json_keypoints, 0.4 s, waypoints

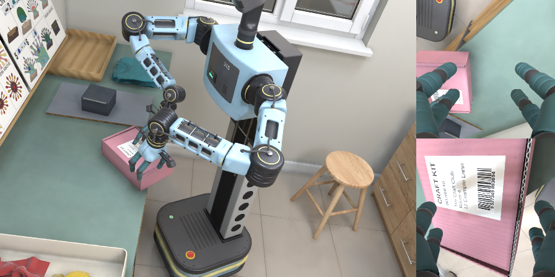R 345 -37 894, 40 13 -91, -86 -29 -42, 112, tips 18 -64 131, 19 64 131, -19 64 131, -19 -64 131. L 455 194 1023, 7 -19 -98, 94 34 0, 66, tips 19 41 131, 19 -41 131, -19 -41 131, -19 41 131. Base. Camera 842 1037 1960, -44 -63 -64, -88 44 18
{"right": {"points": [296.9, -52.7, 1002.6, 401.9, -18.1, 921.9, 288.8, -55.8, 866.0], "thumb": [18.3, -64.2, 131.0], "index": [18.6, 63.8, 131.2], "middle": [-18.6, 63.9, 131.2], "ring": [-18.6, -64.0, 131.3]}, "left": {"points": [446.5, 217.2, 1140.0, 495.5, 209.0, 1022.6, 414.8, 179.5, 1022.5], "thumb": [18.9, 41.4, 131.3], "index": [18.6, -40.8, 130.9], "middle": [-18.6, -41.0, 131.2], "ring": [-18.6, 40.7, 131.4]}, "base": [0.0, 0.0, 0.000]}

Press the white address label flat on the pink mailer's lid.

{"right": {"points": [327.7, -42.4, 992.1, 433.5, -10.9, 911.2, 319.2, -45.2, 855.5], "thumb": [18.4, -64.3, 131.0]}, "left": {"points": [446.5, 217.7, 1139.8, 495.7, 209.4, 1022.4, 414.5, 179.8, 1022.3], "thumb": [18.9, 41.6, 131.2], "index": [18.6, -41.1, 130.9], "middle": [-18.6, -41.3, 131.2], "ring": [-18.6, 41.4, 131.2]}}
